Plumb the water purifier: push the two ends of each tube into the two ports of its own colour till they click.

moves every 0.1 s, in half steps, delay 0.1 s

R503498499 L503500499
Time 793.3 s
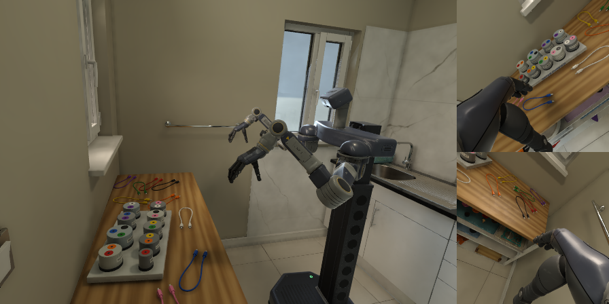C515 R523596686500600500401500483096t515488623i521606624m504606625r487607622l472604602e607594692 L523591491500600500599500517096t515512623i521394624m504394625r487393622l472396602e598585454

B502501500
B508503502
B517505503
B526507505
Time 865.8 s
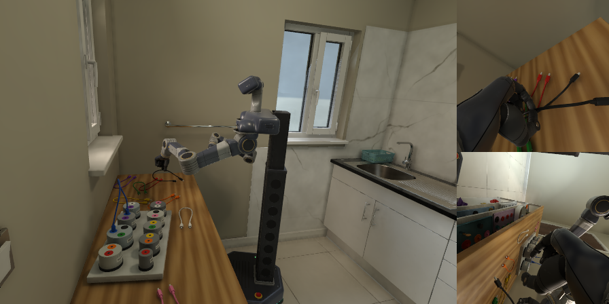C515 R467630666436554446564500424019t515523624i515570625m506544574r490540566l478539559e549630717 L405638632493600497550501414000t517460607i519447609m507456563r490459557l479460552e459594543

L511398497498560508500i506525478r500499499l500499499e484456512
L515400497499560509500e485456514
L524402495499560509500r500498499
L532404493499560509500t504474479
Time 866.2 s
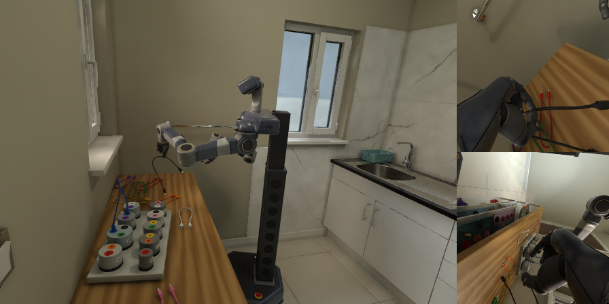C515 R467631666436554446564500424019t515523624i515570625m506544574r490540566l478539559e549630717 L407616632486599500508501400000t518460607i519447609m507455563r490458556l478458551e456584545

L537412491501558510500
L540418491502554508500
L541430489500548507500e494466515
Re499496497 L540442491501542505500e497466510
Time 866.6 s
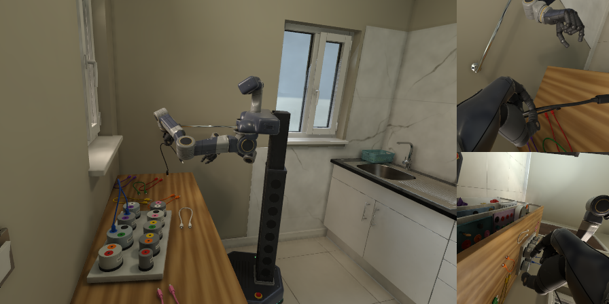C515 R467630666436554446564500424019t515523624i515570625m506544574r490540566l478539559e549630717 L415594631480597510461501408000t518460607i519447609m507455563r490457556l478458551e454575548

L535454492501532505500
L529464494501526503500
L524474495501518503500
L516484496500512500500
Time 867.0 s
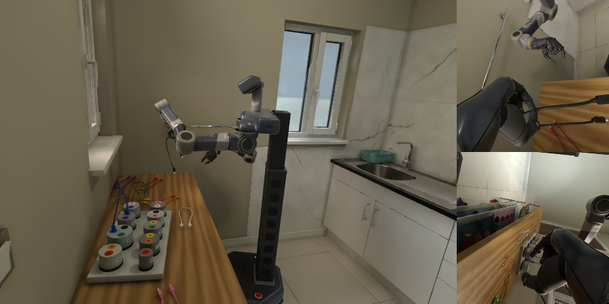C515 R467630665436554446564500424019t515523624i515570625m506544574r490540566l478539559e550630716 L421585630479597515442500419000t518460607i519447609m507455563r490457556l478458551e454571549

L509492496500506500500
hold
hold
L501500498
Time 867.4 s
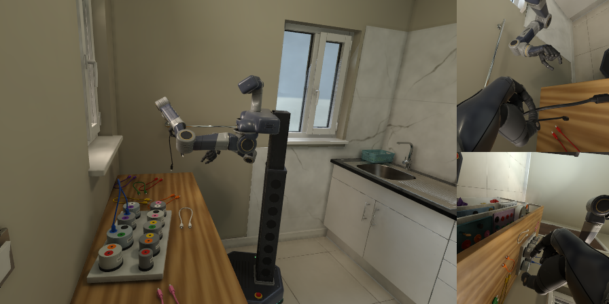C515 R467630666436554446564500424019t515523624i515570625m506544574r490540566l478539559e549630716 L423583629480597516437500422000t518460607i519447609m507455563r490457556l478458551e453570550

hold
hold
B498507504
B494520513
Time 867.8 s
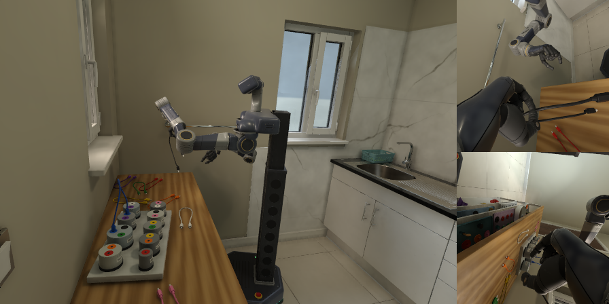C515 R467630666436554446564500424019t515523624i515570625m506544574r490540566l478539559e549630716 L423583629480597516437500422000t518460607i519447609m507455563r490457556l478458551e453570550

B490535522
B486546529
B484553533
B484555535
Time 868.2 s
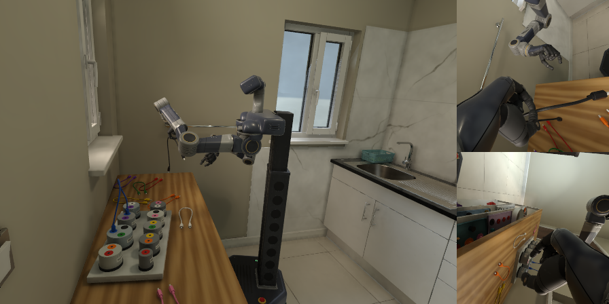C515 R467631648439554442569500428019t515523624i515570625m506544574r490540566l478539559e547630703 L425583609479597515442500418000t518460607i519447609m507455563r490457556l478458551e461570530

B485551532
B487542527
B491530520
B495515511
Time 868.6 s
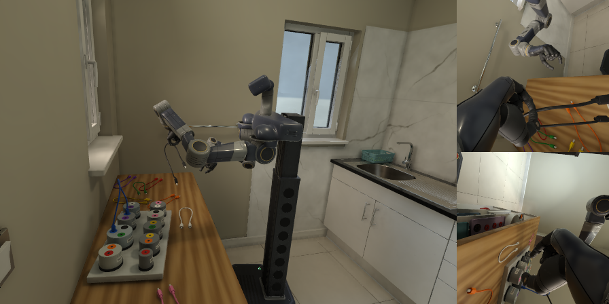C515 R471630616445554437575500434019t515523624i515570625m506544574r490540566l478539559e545630680 L433583573477596514450501413000t518460607i519447609m507455563r490457556l478458551e475570500

B498508506
B499515510
B497531519
B495545528
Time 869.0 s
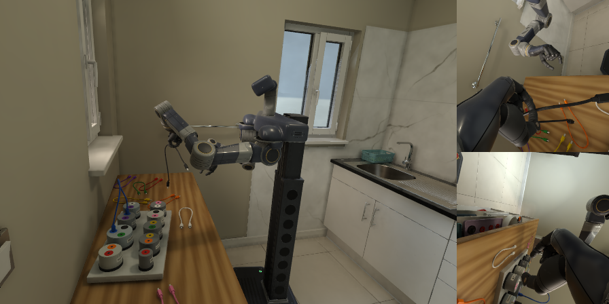C515 R471631609447554435577499437019t515523624i515570625m506544574r490540566l478539559e543630673 L435583566477597512453500412000t518460607i519447609m507455563r490457556l478458551e480570492

B493554533
B493557536
B493554534
B495545529
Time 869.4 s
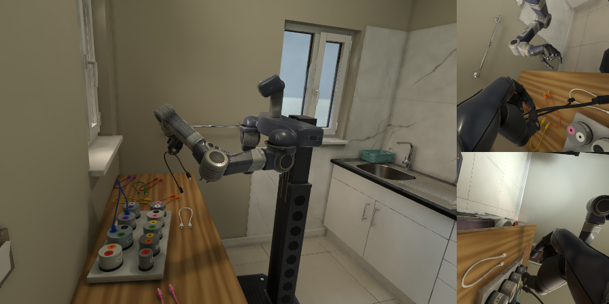C515 R476630572454555430584500446019t515523624i515570625m506544574r490540566l478539559e540630643 L444583524476596510463501407000t518460607i519447609m507455563r490457556l478458551e499570455

B496532521
B498517512
hold
hold
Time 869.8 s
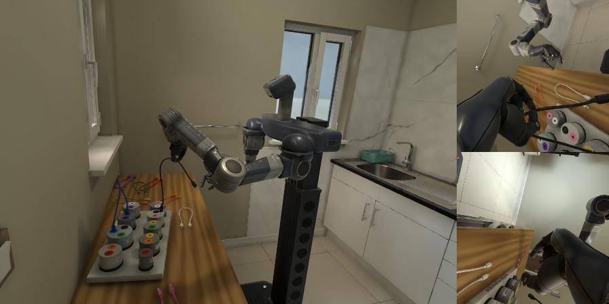C515 R479630556458555427587500450019t515523624i515570625m506544574r490540566l478539559e539630633 L450583507475596509468501405000t518460607i519447609m507455563r490457556l478458551e506570444

hold
hold
hold
hold
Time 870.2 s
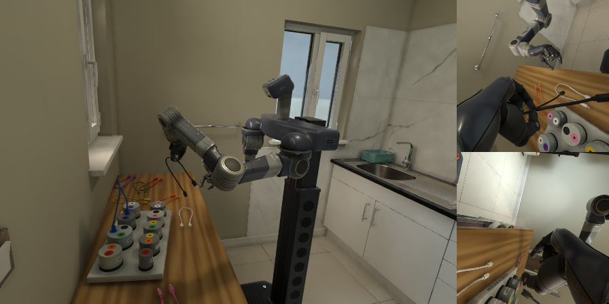C515 R478631558458554427587500450019t515523624i515570625m506544574r490540566l478539559e539630634 L449583509476597508468500405000t518460607i519447609m507455563r490457556l478458551e506570444

hold
hold
hold
hold
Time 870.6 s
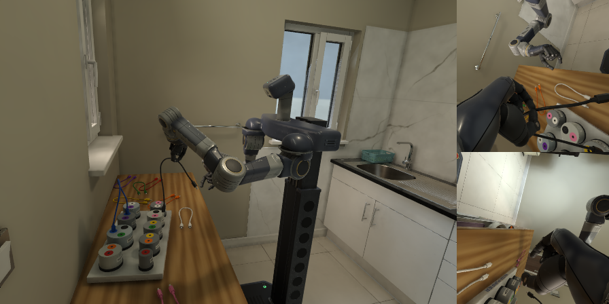C515 R479630557458554427587500450019t515523624i515570625m506544574r490540566l478539559e539630634 L450583508475597508468500405000t518460607i519447609m507455563r490457556l478458551e506570444

hold
hold
hold
hold
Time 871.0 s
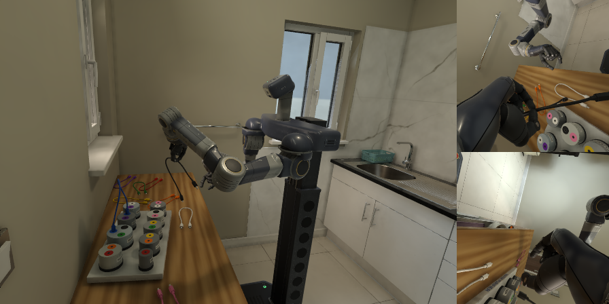C515 R479630557458554427587500450019t515523624i515570625m506544574r490540566l478539559e539630634 L450583508475597508468500405000t518460607i519447609m507455563r490457556l478458551e506570444

hold
hold
hold
hold
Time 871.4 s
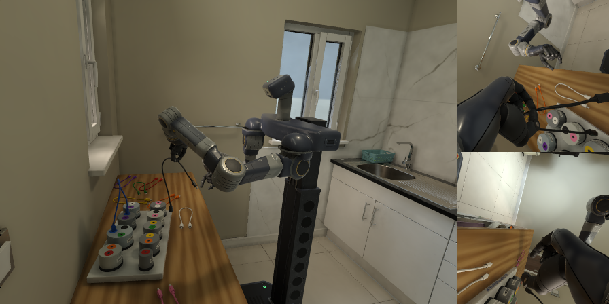C515 R479630557458554427587500450019t515523624i515570625m506544574r490540566l478539559e539630634 L450583508475597508468500405000t518460607i519447609m507455563r490457556l478458551e506570444

hold
hold
hold
hold
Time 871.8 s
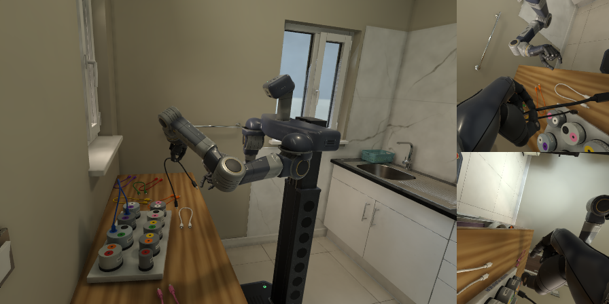C515 R479630557458554427587500450019t515523624i515570625m506544574r490540566l478539559e539630634 L450583508475597508468500405000t518460607i519447609m507455563r490457556l478458551e506570444

hold
hold
hold
hold
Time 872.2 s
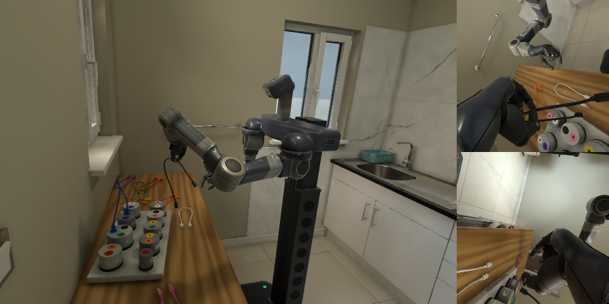C515 R479630557458554427587500450019t515523624i515570625m506544574r490540566l478539559e539630634 L450583508475597508468500405000t518460607i519447609m507455563r490457556l478458551e506570444

hold
hold
hold
hold
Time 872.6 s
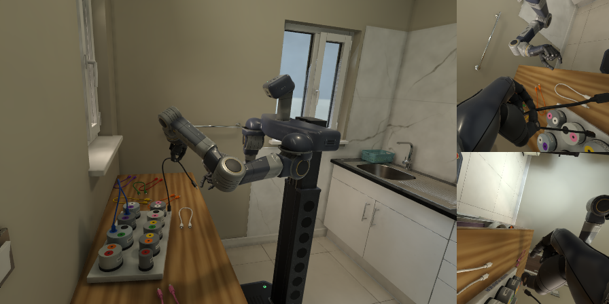C515 R479630557458554427587500450019t515523624i515570625m506544574r490540566l478539559e539630634 L450583508475597508468500405000t518460607i519447609m507455563r490457556l478458551e506570444

hold
hold
hold
hold
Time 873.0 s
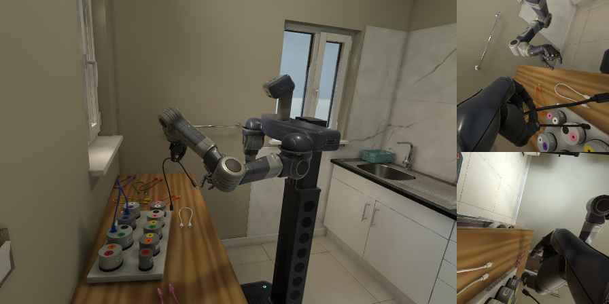C515 R479630557458554427587500450019t515523624i515570625m506544574r490540566l478539559e539630634 L450583508475597508468500405000t518460607i519447609m507455563r490457556l478458551e506570444

hold
hold
hold
hold
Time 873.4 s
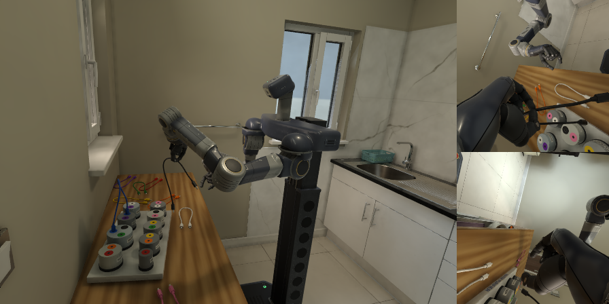C515 R479630557458554427587500450019t515523624i515570625m506544574r490540566l478539559e539630634 L450583508475597508468500405000t518460607i519447609m507455563r490457556l478458551e506570444

hold
hold
hold
hold
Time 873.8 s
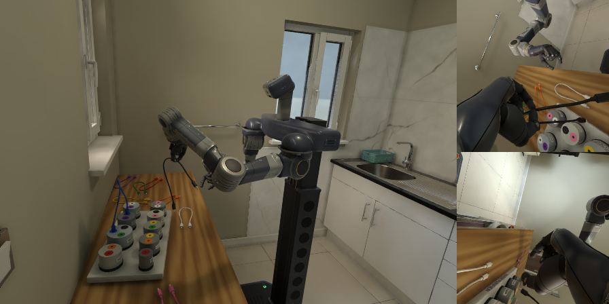C515 R479630557458554427587500450019t515523624i515570625m506544574r490540566l478539559e539630634 L450583508475597508468500405000t518460607i519447609m507455563r490457556l478458551e506570444

hold
hold
hold
hold
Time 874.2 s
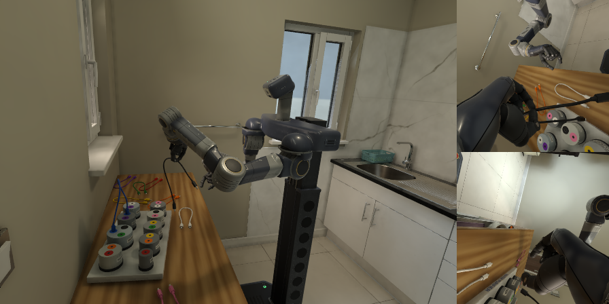C515 R479630557458554427587500450019t515523624i515570625m506544574r490540566l478539559e539630634 L450583508475597508468500405000t518460607i519447609m507455563r490457556l478458551e506570444

hold
hold
hold
hold
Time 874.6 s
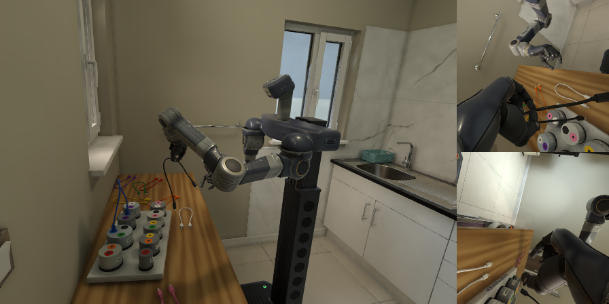C515 R479630557458554427587500450019t515523624i515570625m506544574r490540566l478539559e539630634 L450583508475597508468500405000t518460607i519447609m507455563r490457556l478458551e506570444

R492490477500506496500t500497500i500503500
R483480453502512489500t500496500i500504500
R476474438503516488500
R470472432502518485500
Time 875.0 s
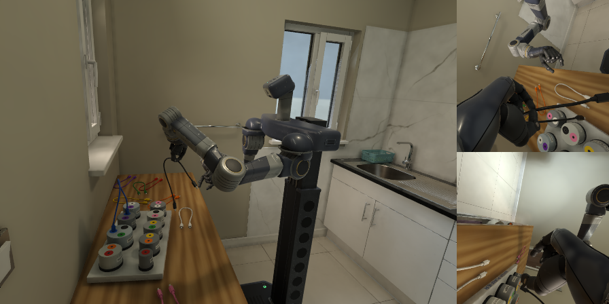C515 R475627549457558431583495444024t515520624i515574625m506544574r490540566l478539559e531629633 L450583508475597508468500405000t518460607i519447609m507455563r490457556l478458551e506570444

R469470429502518485500
R469470429502520485500e420480495
R469468429499520486500e420476491
R471468430499518486500
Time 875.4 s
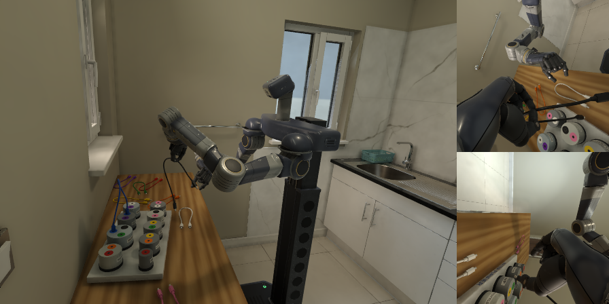C515 R468622536455564437574488434024t515520624i515574625m506544574r490540566l478539559e518627633 L450583508475597508468500405000t518460607i519447609m507455563r490457556l478458551e506570444

R474472437501518487500
R477478448502516489500
R487486470
R497494489498502499500
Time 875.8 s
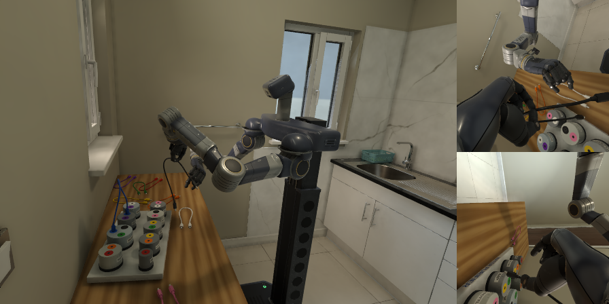C515 R462617524454569443565482426024t515520624i515574625m506544574r490540566l478539559e501621628 L450583508475597508468500405000t518460607i519447609m507455563r490457556l478458551e506570444

hold
R503498502
hold
hold
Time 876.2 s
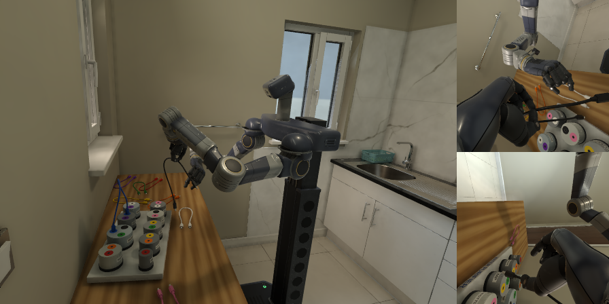C515 R462617524455568443565481426024t515520624i515574625m506544574r490540566l478539559e501621628 L450583508475597508468500405000t518460607i519447609m507455563r490457556l478458551e506570444

R500500500
hold
hold
R503500499
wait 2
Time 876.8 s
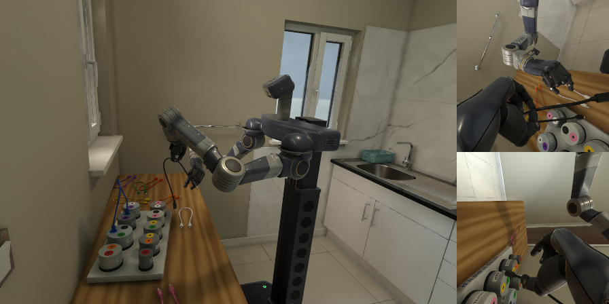C515 R462617524455568443565481426024t515520624i515574625m506544574r490540566l478539559e501621628 L450583508475597508468500405000t518460607i519447609m507455563r490457556l478458551e506570444

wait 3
R489512487496502502500
R474526473493502505500
R466534467493502505500
R464534466493502505500e493512475
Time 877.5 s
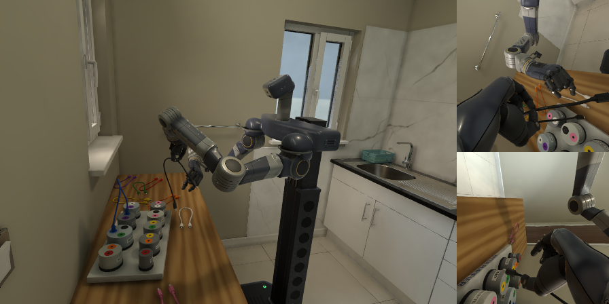C515 R459620521453566441565480426024t515520624i515574625m506544574r490540566l478539559e501623626 L450583508475597508468500405000t518460607i519447609m507455563r490457556l478458551e506570444

R466528467494502506500e490508478
R470522471495502504500e485504478
R475516472
R478512474
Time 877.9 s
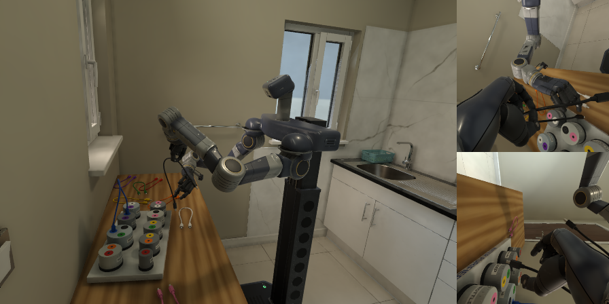C515 R451626514450562439564479426024t515520624i515574625m506544574r490540566l478539559e499625621 L450583508475597508468500405000t518460607i519447609m507455563r490457556l478458551e506570444

R488506484499500502500
R498500496
R502498501
hold
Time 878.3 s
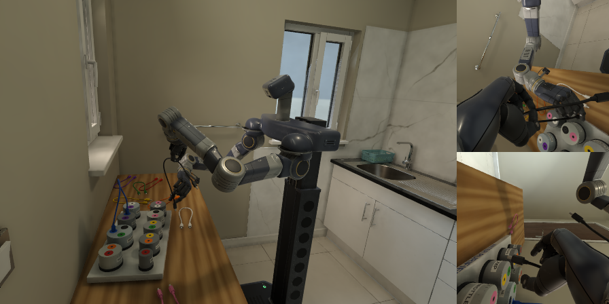C515 R448628510450561439564479426024t515520624i515574625m506544574r490540566l478539559e497625618 L450583508475597508468500405000t518460607i519447609m507455563r490457556l478458551e506570444

Rt500504500i500497500
R503498499t500505500i500496500
R504498500
Rt500504500i500496500
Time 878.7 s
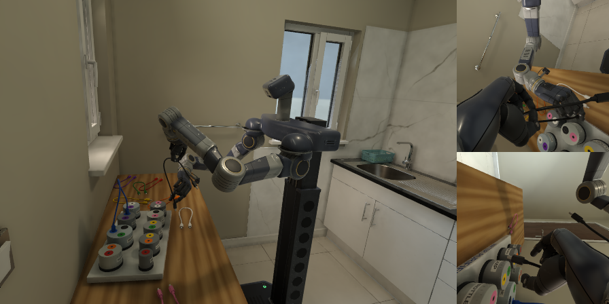C515 R448628510450561439564479426021t515522624i515572625m506544574r490540566l478539559e497625618 L450583508475597508468500405000t518460607i519447609m507455563r490457556l478458551e506570444

Ri500496500
R503498499t500503500
Rt499503500i499496500
Ri499496500
